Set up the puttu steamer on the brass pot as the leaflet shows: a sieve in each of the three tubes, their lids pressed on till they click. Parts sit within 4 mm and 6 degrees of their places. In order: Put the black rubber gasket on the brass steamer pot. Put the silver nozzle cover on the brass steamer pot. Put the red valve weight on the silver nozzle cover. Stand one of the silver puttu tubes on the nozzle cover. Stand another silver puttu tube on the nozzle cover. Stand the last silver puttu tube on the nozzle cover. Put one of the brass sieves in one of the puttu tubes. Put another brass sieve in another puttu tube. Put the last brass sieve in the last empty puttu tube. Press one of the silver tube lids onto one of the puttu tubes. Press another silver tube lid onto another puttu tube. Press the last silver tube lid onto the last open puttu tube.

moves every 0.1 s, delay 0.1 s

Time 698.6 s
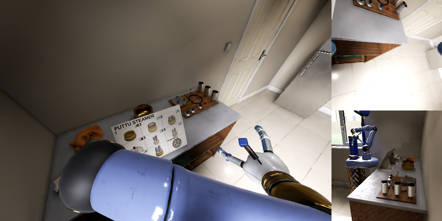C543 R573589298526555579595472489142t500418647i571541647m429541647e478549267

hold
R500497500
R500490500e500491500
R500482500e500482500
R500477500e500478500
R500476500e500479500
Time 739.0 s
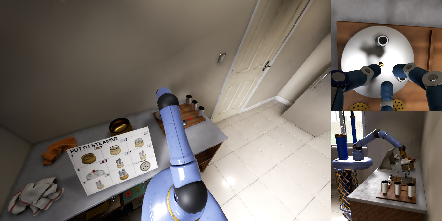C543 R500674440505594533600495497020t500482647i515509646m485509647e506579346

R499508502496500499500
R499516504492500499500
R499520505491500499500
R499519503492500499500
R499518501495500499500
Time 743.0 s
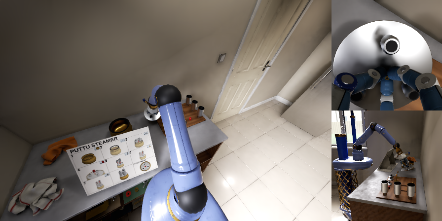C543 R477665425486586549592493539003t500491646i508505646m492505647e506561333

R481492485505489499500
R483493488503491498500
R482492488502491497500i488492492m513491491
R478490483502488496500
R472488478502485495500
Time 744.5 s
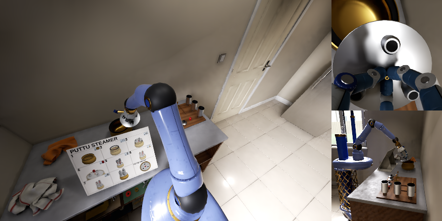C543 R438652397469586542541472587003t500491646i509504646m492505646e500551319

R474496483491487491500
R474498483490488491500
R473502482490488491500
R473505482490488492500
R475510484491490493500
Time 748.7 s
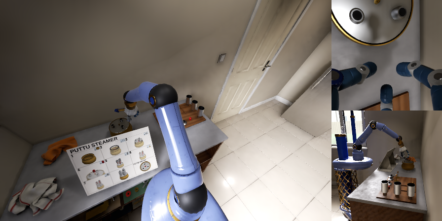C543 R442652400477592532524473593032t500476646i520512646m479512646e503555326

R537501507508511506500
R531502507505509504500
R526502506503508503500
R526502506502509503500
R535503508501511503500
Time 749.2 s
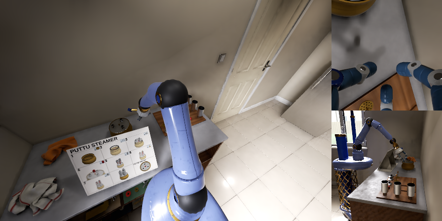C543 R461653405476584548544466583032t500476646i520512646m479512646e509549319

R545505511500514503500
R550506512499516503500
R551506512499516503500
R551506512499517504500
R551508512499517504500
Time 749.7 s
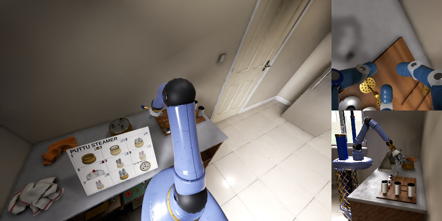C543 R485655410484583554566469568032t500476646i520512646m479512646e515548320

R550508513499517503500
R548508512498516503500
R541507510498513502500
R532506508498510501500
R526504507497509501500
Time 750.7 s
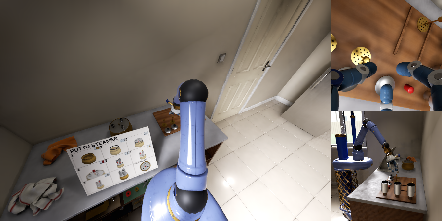C543 R529663421503589546593480531032t500476646i520512646m479512646e527554329

R549512513491514500500
R549513513492514500500
R543514511494511499500
R536514509496508499500
R524513506499506500500
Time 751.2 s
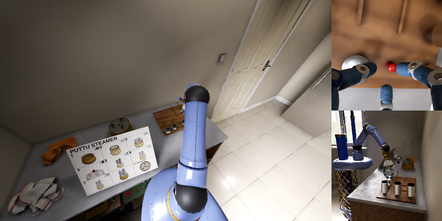C543 R555670426513595529598484510032t500476646i520512646m479512646e535567340

R515512504500504500500
R506506502
hold
hold
hold
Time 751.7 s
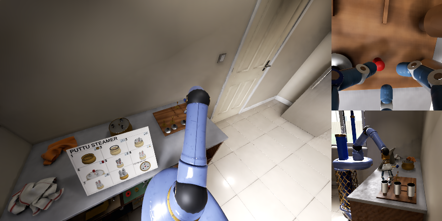C543 R562675428514595527599484504032t500476646i520512646m479512646e537572344

R500512499
R500523498501500499500
R500525499
R500520499
R500518499
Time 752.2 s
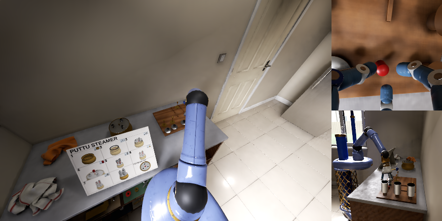C543 R562682428515595527598483504032t500476646i520512646m479512646e537575346

R500515500t500502500i499499500m502499500
R500509500500499500500t500505500i497498500m504498500
hold
R500500500500499500500t500505500i497498500m504498500
R500500500500498500500t500505500i497498500m504498500
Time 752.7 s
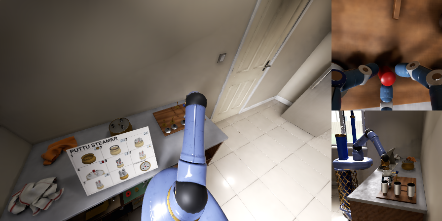C543 R562689428515595527598483505026t500480646i518511646m482510646e537579348

Ri497498500m504498500
R500499500500499500500t500505500i497498500m504498500
R499499500500499500500t500501499i499499499m502499499
R500500500500498500500t500505497i493496496m507496496
R500500500t500509495i488493494m512493493
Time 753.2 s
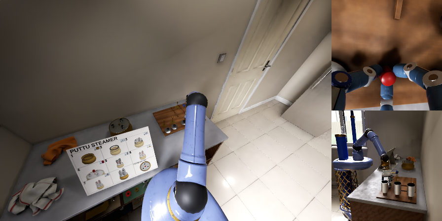C543 R562689428514595528598483507019t500484647i516509647m485509647e538579348

R500498500500499500500t500511495i487493493m513492492
R500491500i488493494
R500483500i489493494
R500478499
R500477499
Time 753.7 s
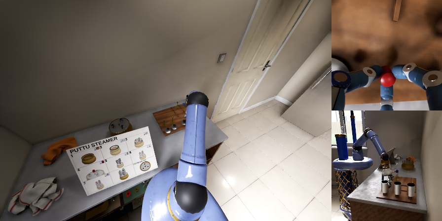C543 R562685428514595528598483509016t500485646i514509645m487508646e538576346

R500485500
hold
hold
R501500500
R500498499
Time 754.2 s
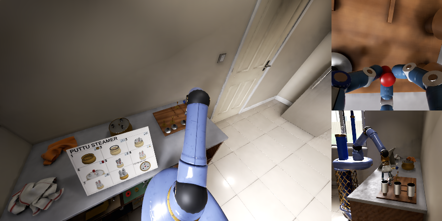C543 R562679428514595528598483509016t500485646i514508645m487508646e538573344

R497492499501499500500
R492486498501497500500
R483482496502496500500e497484489
R474481493503494500500
R463481490505492500500
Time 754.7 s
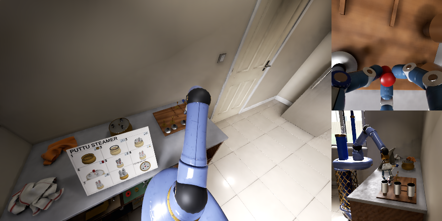C543 R560675427513595530598483512016t500485646i514508645m487508646e537569341

R454482488508490500500
R451485487510488500500
R450487487510487501500
R450489487509486501500m511492493
R449490486508486501500
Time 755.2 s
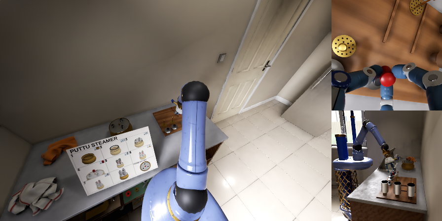C543 R535665422505588546594480528016t500485646i514508645m487508646e528555331

R449491486507486500500
R449492487505486499500
R449493488502485499500
R449493488501485498500
R449494488501486498500
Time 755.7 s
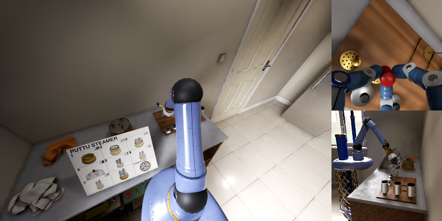C543 R506660415492583556583475550016t500485646i514508645m486507646e520550323

R448494488500485498500
R449495488500485498500
R449495488501486498500
R448496487500486498500
R448497488499485498500
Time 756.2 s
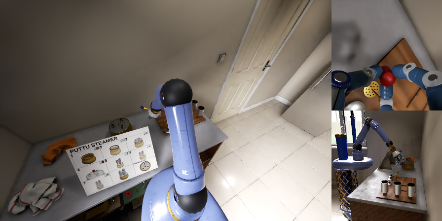C543 R478657408481583553565470570016t500485646i514508645m486507646e510549319

R449496489497486497500e491505505
R449497488495486496500e490508508
R448498489493487495500e488511512
R447498489492487494500e485516515
R448498489491488494500i490493495m511492494
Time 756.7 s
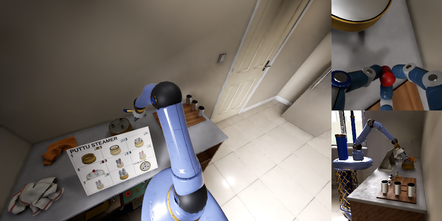C543 R452656402475587543545471585016t500485646i514508645m486507646e504552323

R448500489491489494500
R448501489492489495500
R450503489494490496500
R460506491497493498500
R471507493499496499500
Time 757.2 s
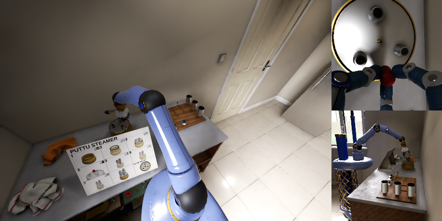C543 R421656395478595522521483596016t500485646i514508645m486507646e490566330

R486504497500498500500
R496501499
R500500500500500501500
hold
R501501500
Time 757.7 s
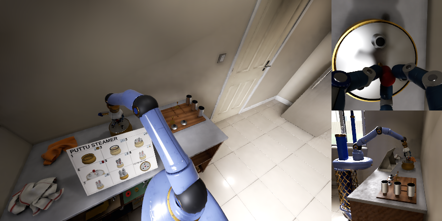C543 R413659393478596520517484597016t500485646i514508645m486507646e485571331

R501505500499500499500
R500510501497500498500
R499512501
R500512500
R500511499
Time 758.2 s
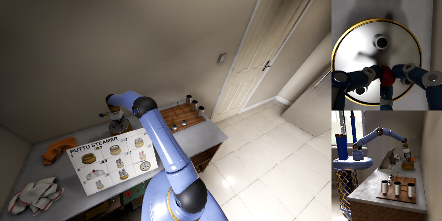C543 R413663393480597517517486598016t500485646i514508645m486507646e484574332

R500510500
R500507500t500511494i491492494m511493494
hold
hold
hold
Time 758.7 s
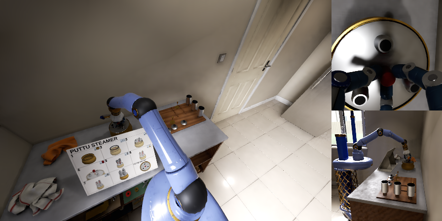C543 R413667393480596517517486598016t500485646i514508645m486507646e483575333

R500499501500499499500t500508496i493494496m508494496
Rt500503499i497498499m503498499
R500500500500499500500t500499500i501500500m499500500
R500498500t500499500i501501500m499501500
R501488500500499500500t500498500i501501500m498501500
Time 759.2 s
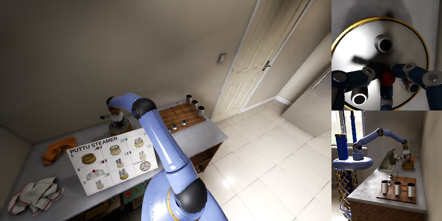C543 R413667393480597517515486598018t500484646i515508646m486508646e483576333

R502479500t500501500i499500500m501500500
R508479501501501500500t500498500i502501500m498501500
R516483504501502501500t500491500i508504500m493504500
R530486507503504502500t500484500i513508501m487507500
R543488509505506503500t500482500i516510501m483510500
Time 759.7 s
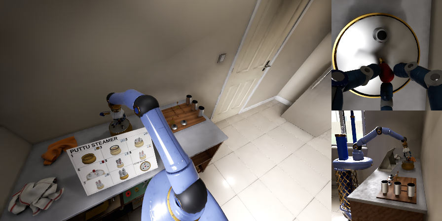C543 R417658394480596518516485598025t500480646i518510646m483510646e487570332

R551490510507508504500t500484500i515509500m484509500e534470490
R553492512508509505500t500490500e534472487
R553494512509509505500i505503500
R553495512509509505500t500498500
R553495512509510504500
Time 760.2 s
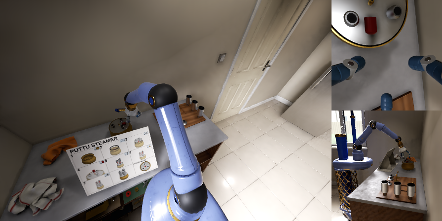C543 R443653401476591534532474591068t500458647i536521646m464521646e503554325

R554496512508511503500
R553497512506511502500
R553498513505512502500
R552498513503512501500
R552497513501512500500
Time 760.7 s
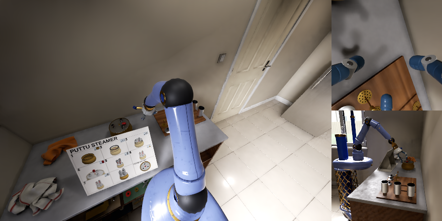C543 R472651408479583551551465578070t500457647i537522647m463521646e512547318

R553498513500512500500
R553499513500512500500
R553499513500512500500
R553499514500512500500
R552499514500512500500
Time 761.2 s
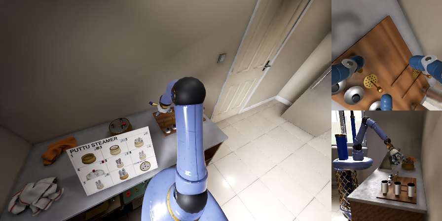C543 R501650415490583555568465565070t500457647i537522647m463521646e521546318

R552499513499512501500
R553500513499512501500
R553500513498512500500e519506509
R552500514496511500500e519508511
R553500514495511500500e519511513
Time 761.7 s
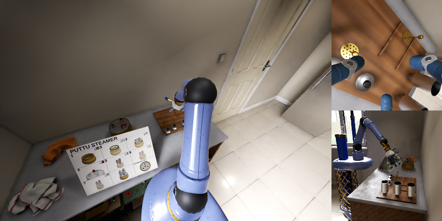C543 R530650422501584555581467549070t500457647i537522647m463521646e531549322

R553501514495511500500
R553501514495510500500
R553502514494509500500
R553503514495509501500
R552504514496509501500
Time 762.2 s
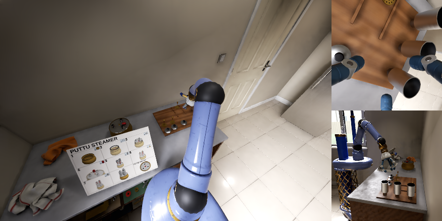C543 R560651429510589544589472536070t500457647i537522647m463521646e541557330

R550504513497507501500
R541506511499505500500
R529507507500504500500
R515505504
hold
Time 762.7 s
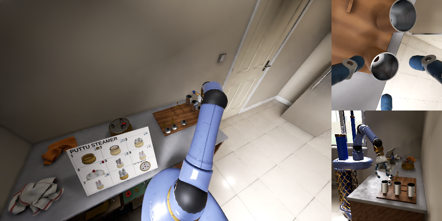C543 R583654435513592538593476526070t500457647i537522647m463521646e551569338

hold
hold
hold
R486495496500500501500t500503500i498498500m502499500
R471491492500500502500t500508500i493496500m507496500
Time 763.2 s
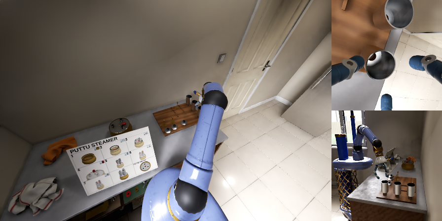C543 R584655435513591538593476526070t500457647i537522647m463521646e552570338

R458491489500499504500t500512500i490494500m510494500
R450494488502499505500t500512500i489494500m510494500
R447496486504500505500t500504500i496498500m504498500e483477483
R446497485506501505500t500504499i494497499m505497499
R446498485507501505500t500502500i498499500m502500500
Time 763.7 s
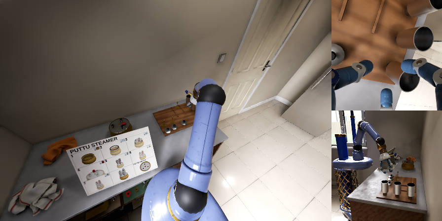C543 R562651430507591542595481526045t500471647i526515647m473515646e543558331

R447498485508502504500t500504500i496498500m504498500
R447499485508502504500i497498499m503499499
R447499485507502505500t500506498i491495497m508495497
R447499486505502506500t500501500i499499500m500500501
R447500486502502507500t500504499i496498499m504498499
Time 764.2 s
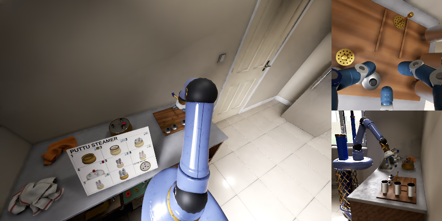C543 R533650422502584555597485520034t500475646i521512645m478513645e529549322

R447500486500502508500t500497501i504502502m498501502
R447500487499502509500
R447500487498502509500t500497501
R448501487498501509500
R452500488498501509500
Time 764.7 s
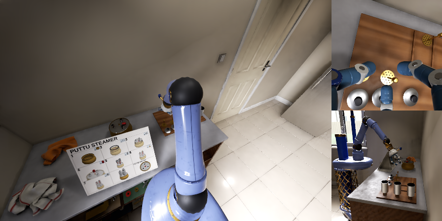C543 R503650415492583556599499515035t500474646i522513647m478513647e517546317

R458500489497501508500
R468500492497500506500
R475501494497500505500
R473501494494498507500
R466501492491496510500e516505513
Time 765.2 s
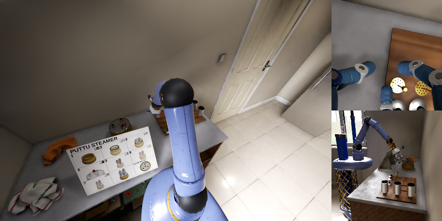C543 R482650410482584552598513513036t500474647i522513647m478513647e511546316

R465501492489495512500
R467501493488494513500
R470501494488492514500
R473501495488492514500
R474501495488492514500
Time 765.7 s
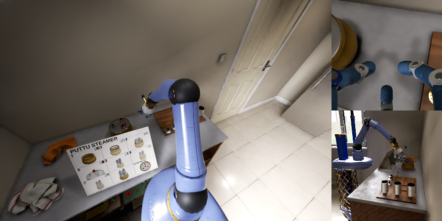C543 R464651405460586533592536517036t500474647i523513647m478513647e520551325

R474501495488491514500
R475501495488491514500
R475502495488491513500
R474503495488491513500
R471503495488491514500
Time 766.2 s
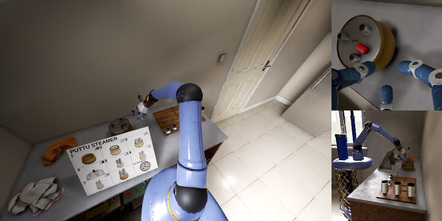C543 R450652402439579509579558520036t500474647i523513647m478513647e526563338

R468504494489492514500
R465506492489492513500
R467508492492494510500
R473508494495497507500
R486505496498499504500
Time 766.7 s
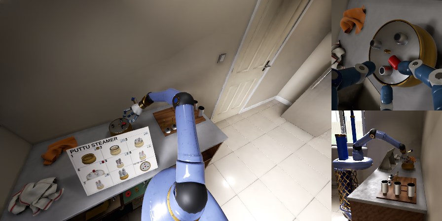C543 R431654397423561482559579516036t500474647i523513647m478513647e523580349

R496502498
hold
hold
R498507500
R497515499499500501500
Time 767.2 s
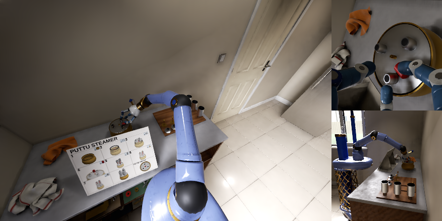C543 R427656396421558480556581515036t500474647i523513647m478513647e522583351

R497518499
R497517500
R498515500
R500513500t500503500i497498500m503499500
R501508500t500505500i495497500m505497500
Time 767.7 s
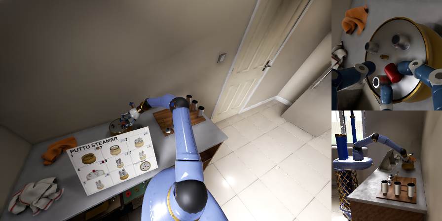C543 R426664396421557479555582514036t500474647i523513647m478513647e520589353

R500504500t500505500
Rt500505500i495497500m505497500
R500501499t500505500i495497500m505497500
R500501499500499500500t500505500i495497500m505497500
R500500500500498500500t500505500i499500500m501500500
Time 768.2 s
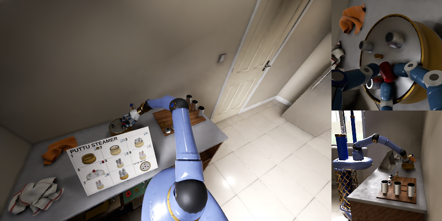C543 R426667396421557479555582514022t500481647i517509647m484509647e520591354

Rt500505500i500501499m500501499
R500500500500499500500t500505500
R500500500500499500500t500505500
R500500500500498500500t500503500
R500500500t500503498i493497497m507496497
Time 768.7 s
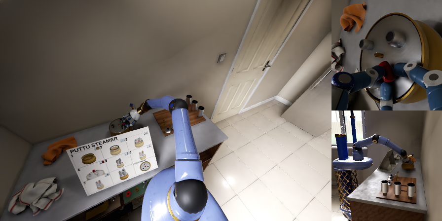C543 R426667396421557477555582515018t500488647i517509647m483509647e519592354

R500500501500499500500t500507496i488494495m511494495
R500500501500499500500t500510494i485492493m515492493
R500499500500498500500m514493493
R500492499m513493493
R500486500501499499500
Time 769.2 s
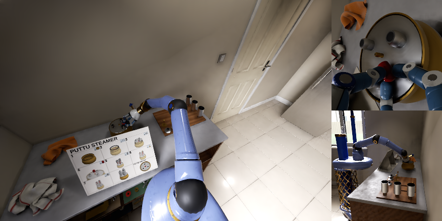C543 R426667396422557475555582517013t500490646i515508646m486508646e518593354

R499487500504498497500
R497491499507497495500
R495492499510495492500e489485493
R495491499513493490500
R494492499513491490500
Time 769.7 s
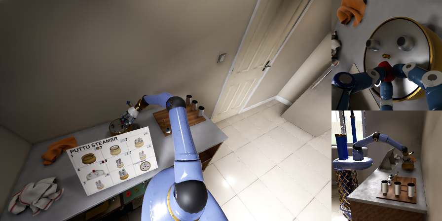C543 R425662396428565477559576528013t500490646i515508646m486508646e515586352

R494494498512490489500
R494496499513490489500
R494497499513489489500
R494497498512489489500
R494497498512490490500
